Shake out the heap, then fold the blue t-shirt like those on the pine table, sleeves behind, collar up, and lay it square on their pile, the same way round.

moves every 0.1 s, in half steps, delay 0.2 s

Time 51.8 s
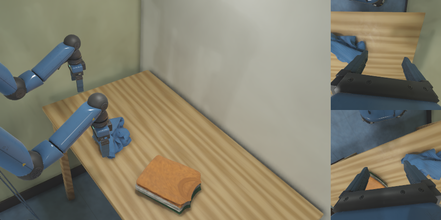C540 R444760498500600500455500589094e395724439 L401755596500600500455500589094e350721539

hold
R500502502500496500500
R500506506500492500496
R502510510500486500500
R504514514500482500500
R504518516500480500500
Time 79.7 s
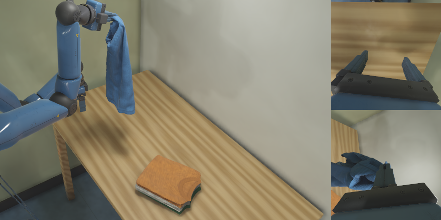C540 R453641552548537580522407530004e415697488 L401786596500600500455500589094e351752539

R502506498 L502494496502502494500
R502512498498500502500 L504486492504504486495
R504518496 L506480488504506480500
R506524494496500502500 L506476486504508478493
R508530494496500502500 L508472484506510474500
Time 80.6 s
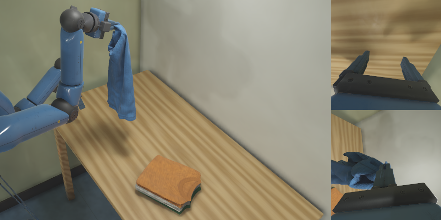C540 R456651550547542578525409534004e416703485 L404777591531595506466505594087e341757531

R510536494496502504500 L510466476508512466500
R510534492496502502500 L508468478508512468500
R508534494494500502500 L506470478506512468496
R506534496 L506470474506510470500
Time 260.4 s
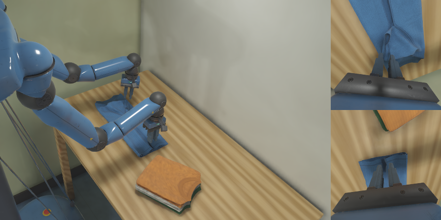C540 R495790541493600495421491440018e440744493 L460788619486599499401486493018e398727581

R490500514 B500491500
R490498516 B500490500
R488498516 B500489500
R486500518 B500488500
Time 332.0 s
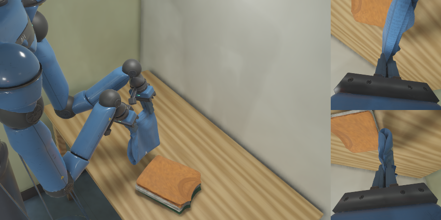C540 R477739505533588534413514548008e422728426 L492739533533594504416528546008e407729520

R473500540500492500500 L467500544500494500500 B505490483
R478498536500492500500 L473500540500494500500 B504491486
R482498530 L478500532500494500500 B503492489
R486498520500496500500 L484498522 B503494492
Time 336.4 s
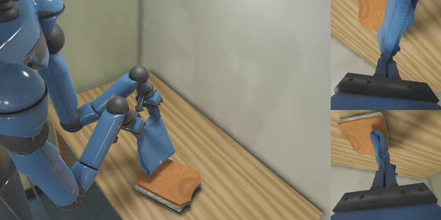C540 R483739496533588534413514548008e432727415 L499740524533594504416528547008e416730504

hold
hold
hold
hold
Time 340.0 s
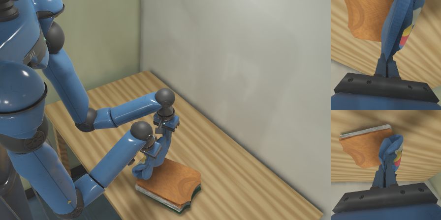C540 R497755482515591538413495548008e434728407 L513756511508599512412502548008e434726502

R504502498
hold
hold
hold
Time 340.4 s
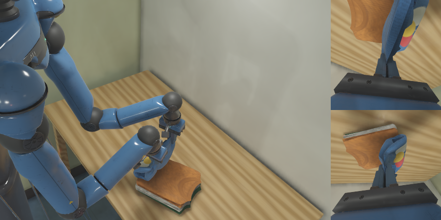C540 R500757480514592538413493549008e435728408 L516757509507599512412500548008e436725502

hold
R502500498 L502500500
hold
R500498498
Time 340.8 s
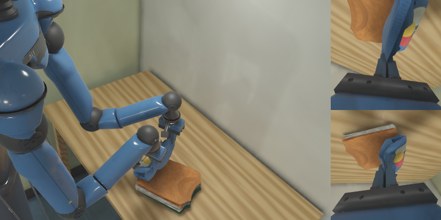C540 R500757481514592538413494548008e435728408 L516757509507599512412500548008e436725502

hold
hold
hold
hold
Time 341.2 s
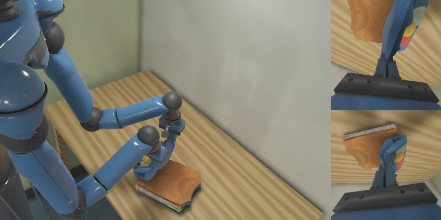C540 R500757480514592538413494549008e435728408 L516757509507599512412500548008e436725502

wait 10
R502500496 L504500496
R506500492502500502500 L508500490502500502500
R510502488502500504500 L510502488502500504500
R514504484 L512504486502500504500
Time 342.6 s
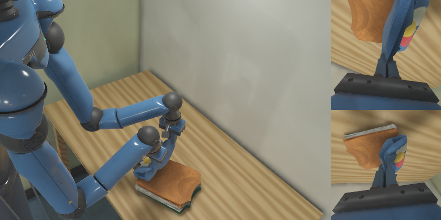C540 R501757480514591538413493548008e436728407 L517757508506599512412499548008e438725501

R516504484500500504500 L514504484502500504500
R516506484 L516504482
R516508482500498504500 L516506482502500504500
R516508482 L516508484
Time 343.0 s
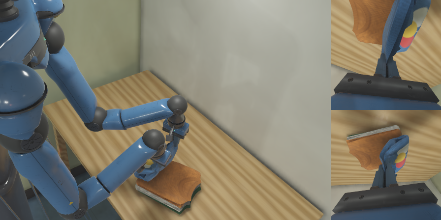C540 R504758476511592538413490548008e437728407 L520758505504599514412497548008e441723500

R516506486500500502500 L516508486500500504500
R514508488500500504500 L516508486500500504500
R514510488502500504500 L516508488502500504500
R514512490 L514512490
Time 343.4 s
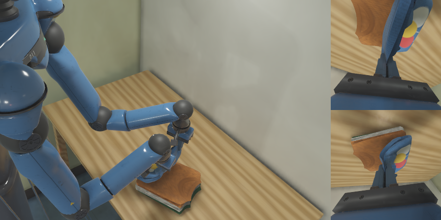C540 R508760473509592538413488548008e439727407 L524760502500599514413493548008e446721499

R514514490502500502500 L516516492502500502500
R516518492 L514518492
R516522492500500504500 L514520492500500502500
R514522492500500504500 L516522494500500502500
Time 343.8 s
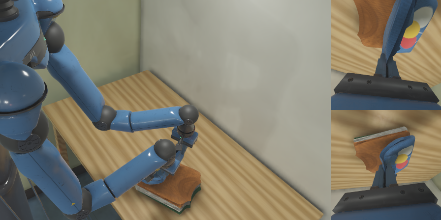C540 R512763471507591540413486548008e441727407 L527764500498599516413491548008e450719497

R514522494 L516524494502500504500
R514524496502500502500 L514524494
R514524496502500504500 L512522496
R512522496 L510522498500500502500
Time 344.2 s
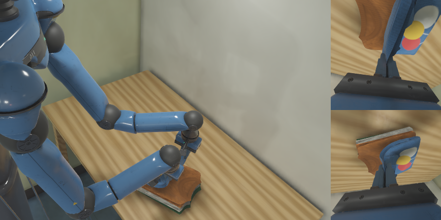C540 R515769470505591540414484548008e443727407 L531769498496599516413488548008e454716497

R508522498500500502500 L510520498
R508522498 L510522500
R508522498502500502500 L510524500
R508524500 L510524500502500500500
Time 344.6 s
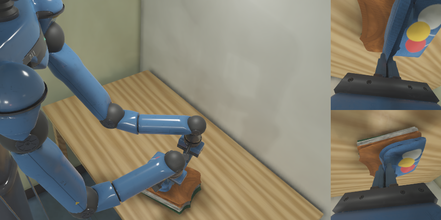C540 R517774469504591540414482548008e445726408 L533774498495599516413487548008e457715496

R510524500502500502500 L508524500
R508524500 L506524500500500502500
R506522500500500502500 L508520500
R504520500500500502500 L506518500
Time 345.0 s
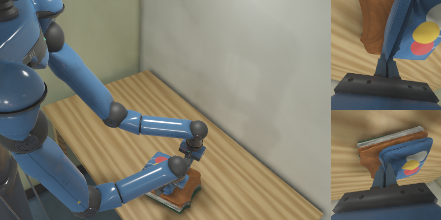C540 R519779469502591542414481548008e447725408 L535780498494598517413486548008e459713496

R504514500 L504516500
R504510500 L504512500
R502506500
L500500502502500500500
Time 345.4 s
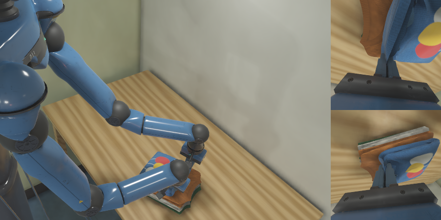C540 R520783469502591541414480548008e448725409 L536784498494598517413486548008e462711496

hold
R498500502502500502500
hold
L500500500
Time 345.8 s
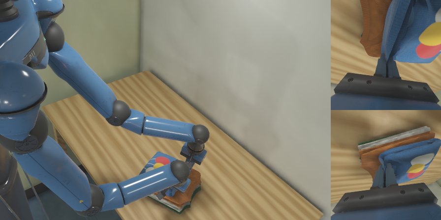C540 R520783469501591542414479548008e448725409 L536784498494598517413486548008e462711496

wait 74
R500504500 L500504500
R500508500498500498500 L500508500498500498500
R500508498 L500510500
R500508498498500498510 L500510500498500498510
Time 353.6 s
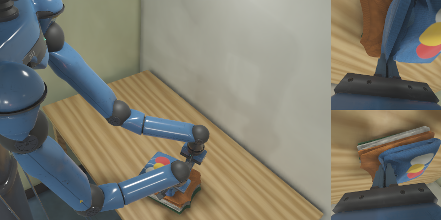C540 R521784469501591542414479548008e448725409 L536784498494598517413486548008e462711496

R506506498498500494506 L506504496498500496507
R510502496496500492521 L510502494496500494521
R512500492494500492500 L512500492496500492500
R512498492494500490529 L512500494496500492526
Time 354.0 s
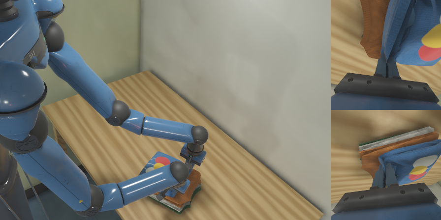C540 R521785469505591540414483548017e448725409 L537786497497599515413490548017e461711496

R512498494494500490500 L514498494496500492500
R512498494494500490521 L512498494496500492540
R512498494496500490500 L512498492496500492528
R512500492496500490515 L512500492494500492528
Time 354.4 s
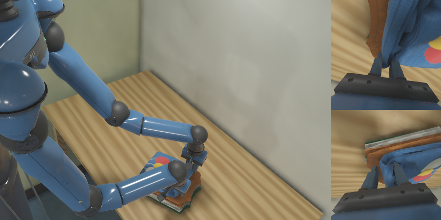C540 R524785467511593536413492549050e447725409 L540786496503599512413496548037e460712496

R512500492494500490500 L512500492494500492500
R510500492494500492500 L510500494496500492500
R506500496 L506498496
R502500498498500498500
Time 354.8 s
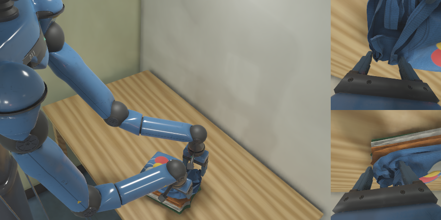C540 R527785466518593533413500549072e446726408 L543786494509599509413503548072e459713496

hold
hold
hold
hold
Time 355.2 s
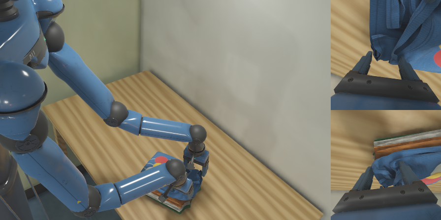C540 R528785465520593532413502549072e446726408 L544786494510599508413505548072e459713496

R502500500500500498500 L502502500498500498500
R504502498498500496500 L504504498
R504502496498500496500 L504504498500500498500
R506502496498500496500 L504502496500500498500
R508500496 L506502496498500498500
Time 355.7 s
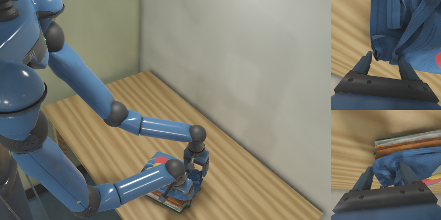C540 R528785465522593531413504549072e446726408 L544786494511599508413506548072e460713496

R508498496498500498500 L510500494498500498500
R510500494498500498500 L510500494498500498500
R510500494498500498500 L510500494498500496500
R510498494498500496500 L510498494
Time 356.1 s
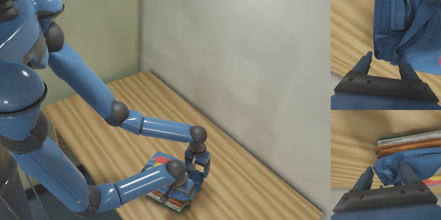C540 R530786464523593530413506548072e446725408 L546787493513599506413508548073e461712496

R510498494 L510498494
R510500494 L510498494498500498500
R510500494498500498500 L510500494498500496500
R510498494498500496500 L510502494
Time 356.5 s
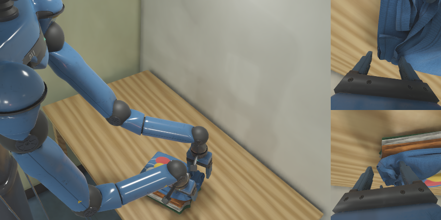C540 R532785463525592529413508548072e447725408 L548786491514599505413510548073e462711496

R510498494 L510500494500500498500
hold
R502500500 L502500498498500498500
hold
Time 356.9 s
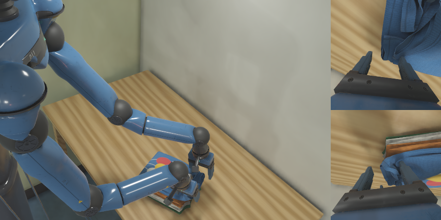C540 R534785462526592528413510548072e448725408 L550786490516599505413511548073e464709495

hold
hold
L500500500
hold
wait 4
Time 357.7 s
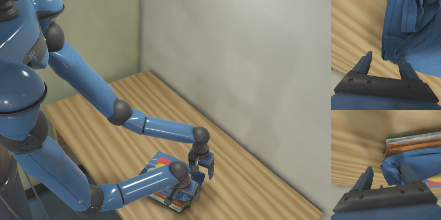C540 R534785462526592528413510548072e448725408 L550786490517599505413512548073e463710496

R502496498500500498500 L502496500
R504494498498500498500 L504494498
R504492498498500498500 L506492496500500498500
R506488498498500498500 L506490496498500496500
R508490494498500496500 L506490496498500496500
R510492494 L508490496498500496500
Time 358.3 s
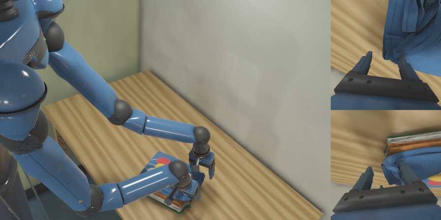C540 R535784461528592527413512548072e448725409 L551785490517598504413513548073e463710495

R510496494498500496500 L510494492498500496500
R512496492498500496500 L512496492496500494500
R514498490498500496500 L516496490496500494500
R518498490498500496500 L518496490496500492500
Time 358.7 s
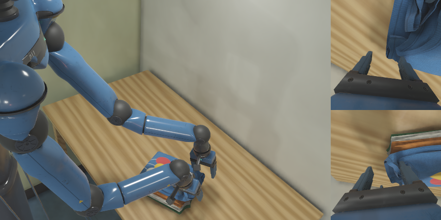C540 R537782460530592526413515548072e448725408 L553783489521598503414517548072e463710495

R520498490498500496500 L518496490496500492500
R518498488496500496500 L516498490496500492500
R516498490496500496500 L518496490496500492500
R516498492498500496500 L516496490496500494500
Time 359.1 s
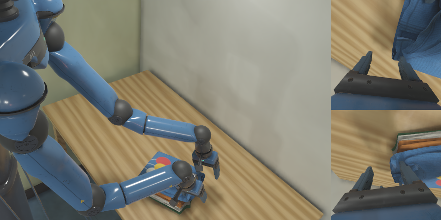C540 R542782458533591525414518548072e450724409 L557783487526596500415523547072e464709495

R514494492 L514492492496500496500
R512488492498500496500 L512488492496500496500
R512482492 L512482494498500496500
R510480492 L510478494498500496500
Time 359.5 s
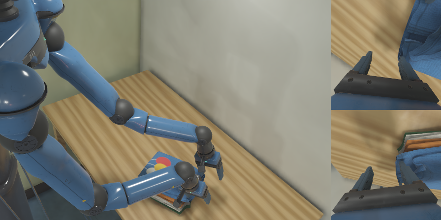C540 R545781456535591523414521547072e452724409 L561782485530595497416528546072e465708495

R510478494500500498500 L510476494498500496500
R508478496 L508478494498500496500
R506480496498500498500 L506480494
R504484496 L504486496
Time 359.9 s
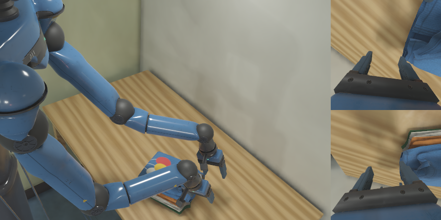C540 R547777454537590523415523547072e453723409 L563777483533594496417532546072e465708495

hold
R502496500 L500496500
L500498500
hold
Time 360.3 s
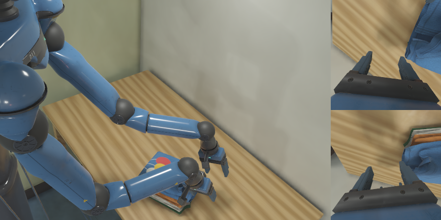C540 R548774454538590522415524547072e453723409 L564774483534594495417532546072e465708495

R498500500500500500495 L498500502
R492496504 L492494506
R486492508500500500489 L484490510
R480488512 L476486514
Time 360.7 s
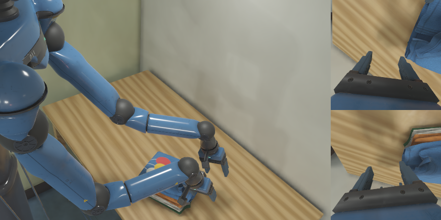C540 R548774454538590522415524547072e453723409 L563774483534594495417532546072e465709495

R474486514500502500489 L470482518
R470486516 L466480522502500502500
R468484518500500502495 L462480525
R466484518 L458480527502500502500
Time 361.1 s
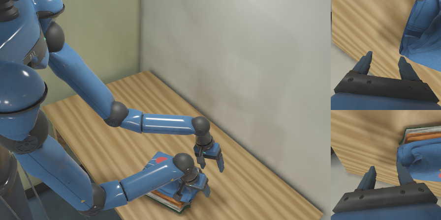C540 R542771457538590522415524547056e449725409 L557770487533594496417532546072e458714497

R466486520500500502494 L456480529502500504500
R468488520500500504500 L456480529
R468490518500500504495 L454484531
R472492518 L454488531502500504500
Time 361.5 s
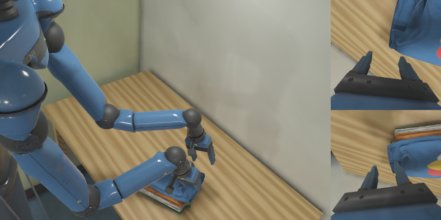C540 R535768461536591521415522547045e445726409 L547766493532595497416530546072e449719499

R474494516500500502496 L454490529
R478498514 L456492531502500504500
R480502514500500504497 L456494533
R480502514498500504500 L454496535502502502500
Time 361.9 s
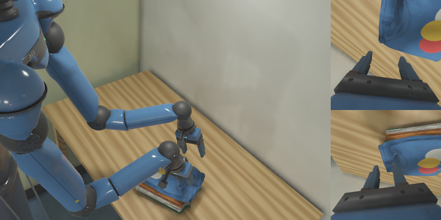C540 R529767465535591521415521548036e443726409 L537763500530595498416527547072e441723501

R480502514498500502496 L452498535504502502500
R480504514498500502500 L449496537504502502500
R480504512498502504497 L447494539502502502500
R480504512498502504500 L445496541502502504500
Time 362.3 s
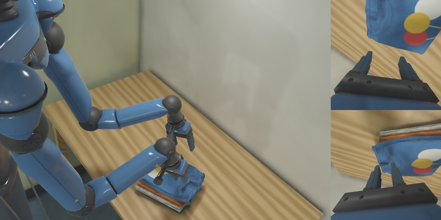C540 R525768468533592520414520547029e442727410 L526762508529596499416525548072e432726503

R482504512498500504496 L447498541504502504500
R484506512496500504500 L447498541504502502500
R484506512496500504497 L445498543504502502500
R484508510498500504500 L445498543502502504500
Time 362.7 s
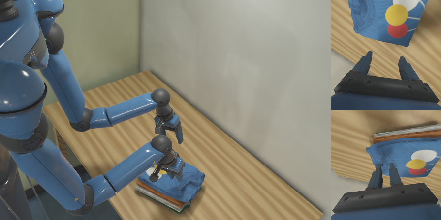C540 R521769470530594518414519548022e441726411 L514762517527596501417523550072e423728504

R486508508498502504496 L445498543502502504500
R488508508496502504500 L447498543504502504500
R490506508498500504497 L447498543504502502500
R492506506498500504500 L449498543504502502500
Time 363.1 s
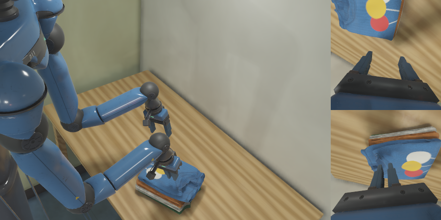C540 R517771472527595515414517548015e441726412 L502761527524597502417520552072e415730504

R492506506498500504500 L449500541504502504500
R494508504498500504500 L449500541504502504500
R496508502498500502500 L451500543504502504500
R498510502498500502500 L449502543502502504500
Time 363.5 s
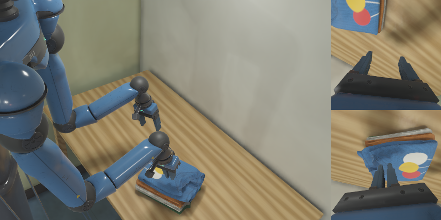C540 R516772473525596513413515548012e442726413 L491761536523597504418517554072e409730503

R498512502496502502500 L447502545502502504500
R496512502496502502500 L445500547504502504500
R496512502498500502500 L445500549504502504500
R496514502498500502500 L445502549504502504500
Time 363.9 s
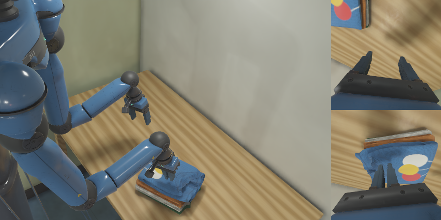C540 R515775474523597511414515548012e442725414 L479761546520598505418514556072e405730501

R498514502498500502500 L447502547504502506500
R498514502498500502500 L449502545504502506500
R498514502498500502500 L451502545504502504500
R498512502498500502500 L453502541502502504500
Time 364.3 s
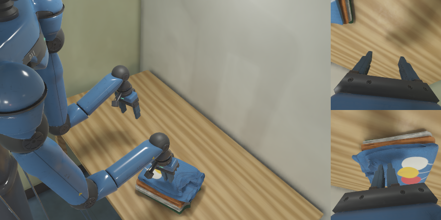C540 R515778474522597509413515548012e443725415 L467762557517598507419510558072e404730499

R498512500498502502500 L457500537502502504500
R500512500498502502500 L464500536504502504500
R500510500 L468502532
R498508500 L474502524502502502500
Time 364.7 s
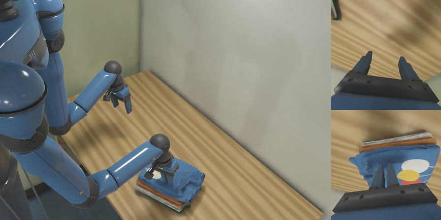C540 R514781475520598508414514548012e444725416 L458762565515599508420507559072e404730499

R498506500498500500500 L480500518502502502500
L488498510
hold
L500500500
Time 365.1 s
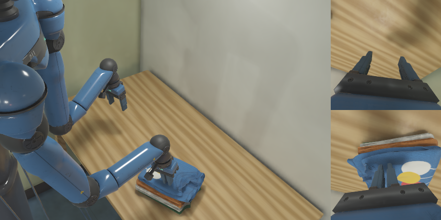C540 R514782475520598507414515548012e444725416 L453762569514599509420506560072e405730500

hold
R500500498
R504502496502500502500
R508502496504500504500
R512502494504500506500
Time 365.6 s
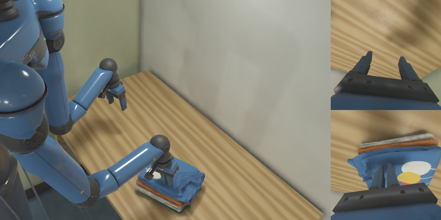C540 R514783474519598507413514548012e444725416 L453762569514599509420505560072e405730500

R516502492504500508500
R518502490504500508500
R518502488504500506500
R518502488504500506500
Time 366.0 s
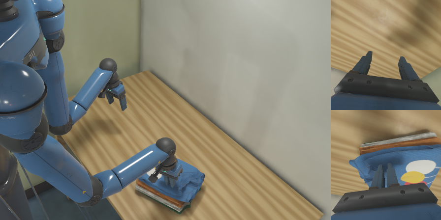C540 R518783473514598510413507549012e448723416 L453762569514599509420505560072e405730500

R516502490
R516502490502500502500
R514504490
R516504492500500502500
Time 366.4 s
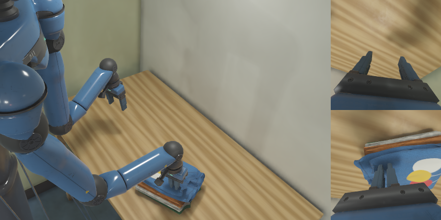C540 R522784470511599512413503549012e451722416 L453762569514599509420505560072e405730500

R516504492
R514504492
R514504492
R514504490
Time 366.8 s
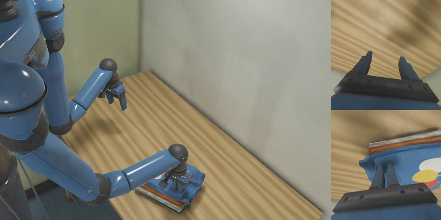C540 R525785469510599512413503549012e453721417 L453762569514599509420505560072e405730500

R512502490500500502500
R512502492
R514502494
R514502492
